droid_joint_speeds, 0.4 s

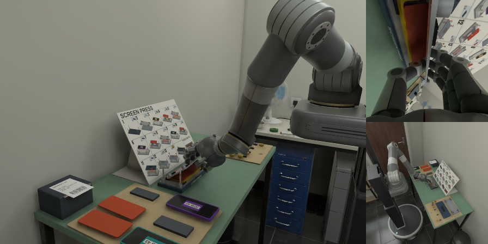R joints -80 69 -36 134 68 -32 27, 506 77 80, 73 -41 -54, 60 3 80, 0, tips 0 -12 176, 30 9 178, 0 9 177, -30 9 178. Torso joints 877. Base. Camera 89 968 481, 46 -85 -24, -88 -48 2

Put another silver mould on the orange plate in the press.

[-0.06, -0.03, -0.02, 0.05, 0.05, -0.02, 0.01, 1.00, 0.000, 0.000, 0.000, 0.000, 0.000, 0.000, 0.000, 0.000, 0.000, 0.000, 0.000, 0.000, 0.000, 0.000, 0.000, 0.000]
